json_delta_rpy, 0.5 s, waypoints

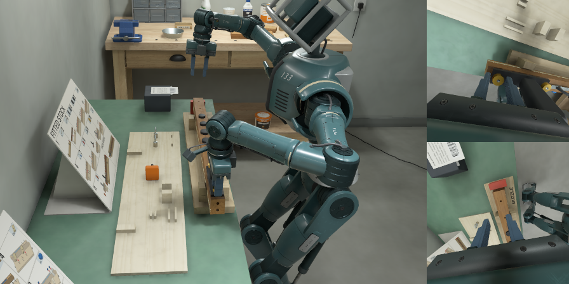R 373 -312 1082, 8 9 -99, -100 1 -8, 35. L 359 348 988, 0 -16 -99, 7 -98 16, 32. Base. Camera 489 1491 1733, -9 -88 -47, -100 8 3

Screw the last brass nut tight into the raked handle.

{"right": {"position": {"x": 0.0, "y": 0.1, "z": 0.0}}, "left": {"position": {"x": -0.1, "y": -0.2, "z": -0.1}, "rotation": {"roll": 5.2, "pitch": 8.3, "yaw": 63.1}}, "base": {"forward": -0.2, "left": 0.0, "turn_left": 0.0}}
